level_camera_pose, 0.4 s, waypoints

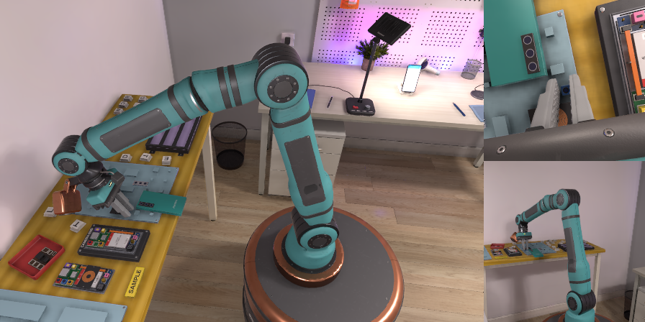R -334 787 647, 42 91 -6, -14 0 -99, 14. Camera 809, 0 67 74, 100 0 0
R416697412542591494486500401014

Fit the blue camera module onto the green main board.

R416696412542590494486500401008
